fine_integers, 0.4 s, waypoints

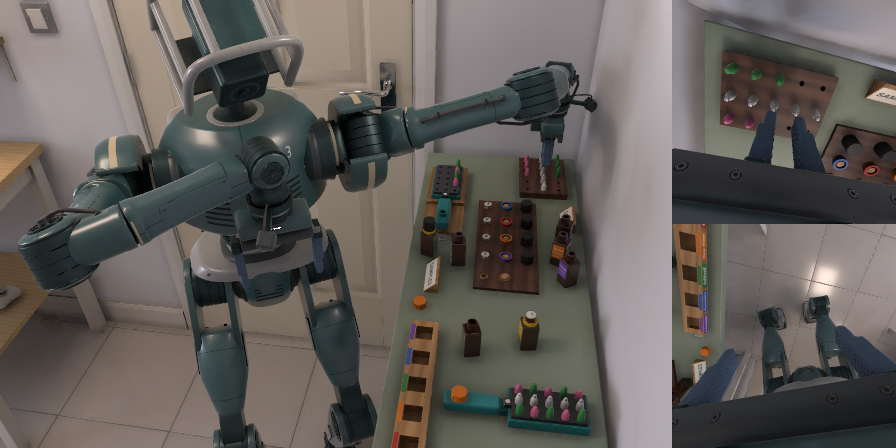R 288 20 242, 0 0 -100, 0 -100 0, 110. L -101 703 78, -1 0 -100, 91 -42 -1, 19. Base. Camera 1098 -28 952, -78 14 -61, 23 97 -7
28765,1959,24193,-31405,-5,8,11000,-10138,70327,7805,-26408,-16907,103,1933,0,0,0

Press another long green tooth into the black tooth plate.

28761,1960,24187,-31413,-2,4,11000,-9824,74067,6359,-26497,-16658,106,1933,5,55,2
